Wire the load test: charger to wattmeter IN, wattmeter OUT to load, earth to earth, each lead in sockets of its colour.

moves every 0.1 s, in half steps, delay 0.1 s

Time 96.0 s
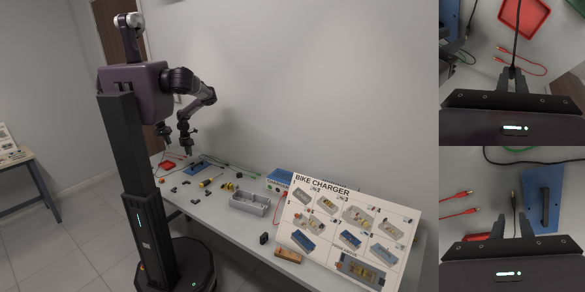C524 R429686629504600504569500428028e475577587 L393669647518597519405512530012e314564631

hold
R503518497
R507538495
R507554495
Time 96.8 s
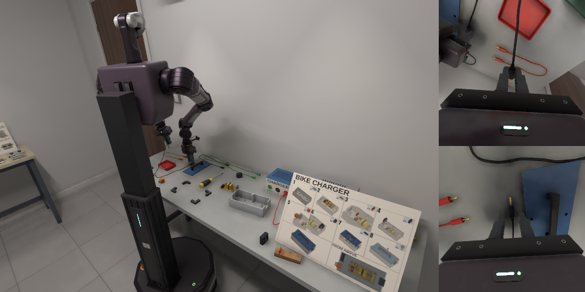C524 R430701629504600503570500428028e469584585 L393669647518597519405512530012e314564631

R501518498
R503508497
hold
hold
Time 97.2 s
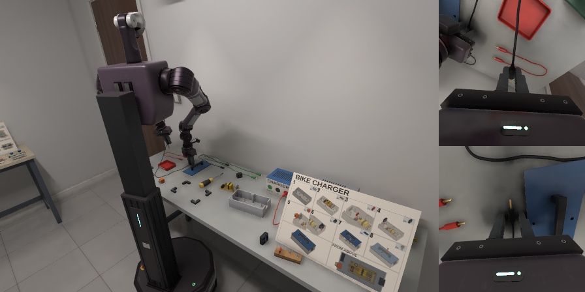C524 R430705629504600503570500429028e466587584 L393669647518597519405512530012e314564631

R503500497501500498472
hold
hold
hold
hold
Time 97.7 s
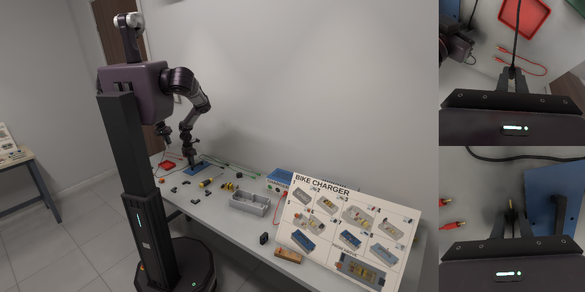C524 R430705629504600504570500429018e466587584 L393669647518597519405512530012e314564631

hold
R501496496
R495478490
R488454487e522474511
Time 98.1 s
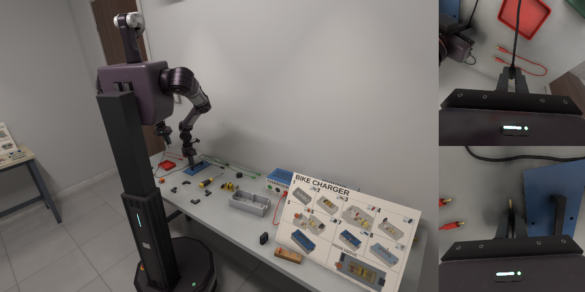C524 R430704629504600504570500428012e466586584 L393669647518597519405512530012e314564631

R483430480e535462514
R480412475e539460513 L500500497
R477404472e535460512
R475404473e525460511 L500496497
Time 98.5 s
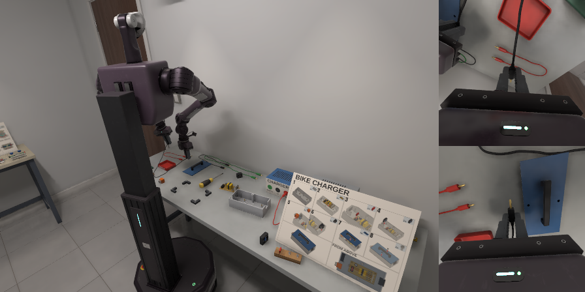C524 R426688625504600505570500428012e474579586 L393669647518597519405512530012e314564631

R474404472e521462510 L498484496
R474402472e514462512 L495472493
R475402473e506450518 L494462489
R475402473e496424526 L492450488
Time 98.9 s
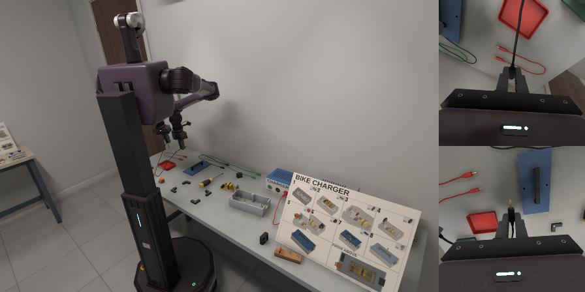C524 R420666619504600505570500429012e480570589 L392665646518597519405512530012e313563630

R474402472e488404529 L488442487
R479404472e485396524 L489438485
R503412479503496500500 L487436484
R533420489506490500500e523398491 L489434485
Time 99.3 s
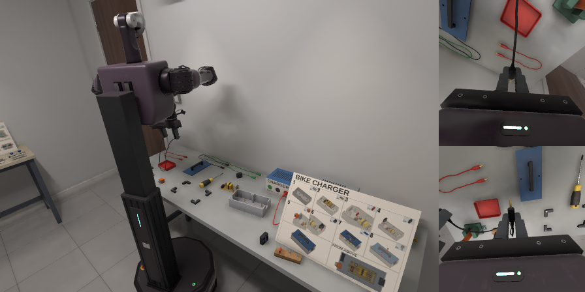C524 R415645614505600505570500429012e478551594 L389652644518596519405512530012e308557628

R568446501510484498500e545408478 L493436486
R593468514512480495500 L499436489502502501500
R601480518514480496500 L521446503505508504500
R602482519514478496500e582484444 L542460515509514505500
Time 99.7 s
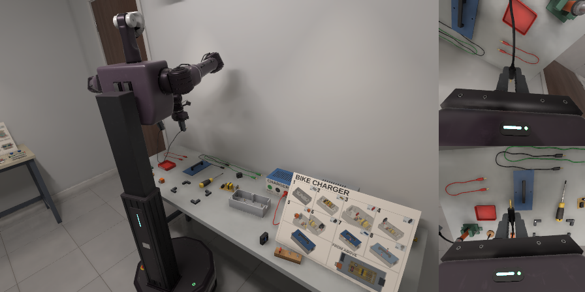C524 R431634615506599514579504439012e488534589 L388638642518596519406511531012e304552627

R602482519514478493500e579490439 L554468523513518506500
R602482519515480492500e573488434 L554472523513516506500
R595480519515482492500e563486433 L547476516512514505500
R585482515512482492500e553488435 L538478514510512504500
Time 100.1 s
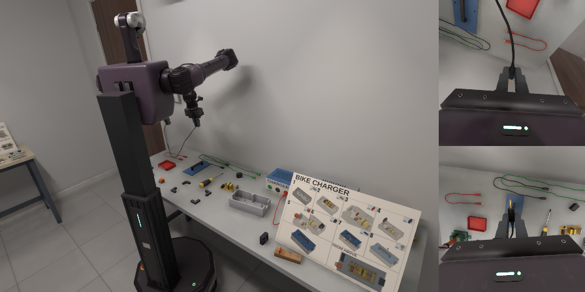C524 R454630620507596526588506453012e506530575 L400631647517595526410504543012e315550634

R566486509509486492500e536490449 L526484509506510502500
R544490507507492495500 L519488506503506503500
R523494504504496498500 L509494502
L502498501502502501500
